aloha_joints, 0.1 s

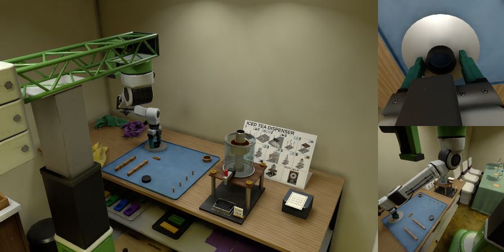R joints -60 64 108 42 -84 -60 103, 806 299 29, 0 0 -100, -100 1 0, 71. Torso joints 615. Base. Camera -749 -924 1073, 77 47 -42, 52 -86 -2
[-1.050, 1.119, 1.876, 0.740, -1.462, -1.044, 1.791, 0.75, 0.615, 0.000, 0.000, 0.000]

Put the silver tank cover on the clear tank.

[-1.051, 1.119, 1.876, 0.741, -1.462, -1.043, 1.790, 0.33, 0.614, 0.000, 0.000, 0.000]
